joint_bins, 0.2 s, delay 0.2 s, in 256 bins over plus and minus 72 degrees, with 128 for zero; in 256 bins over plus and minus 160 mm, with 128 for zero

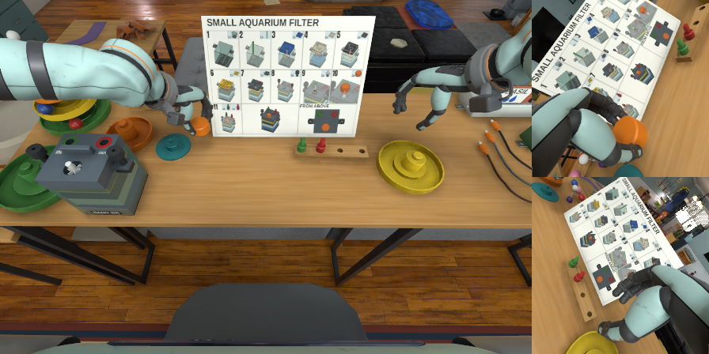R joints 93 96 -88 127 100 -53 43, 431 -267 231, 0 0 -100, 89 45 0, 37, tips 13 15 104, 20 64 105, 5 64 105. L joints 91 68 -93 116 77 -51 67, 488 148 154, 0 0 -100, -88 48 0, 34, tips 13 -15 104, 20 -61 105, 4 -61 105. Torso joints 352. Base. Head 0 54. Camera 91 -1 544, 55 0 -84, 0 -100 0

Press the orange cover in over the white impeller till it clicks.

128 128 128 128 128 128 128 116 128 128 128 128 128 128 128 128 128 127 144 131 131 152 130 92 60 128 128 128 128 128 128 128 128 128 128 128 128 128 128 128
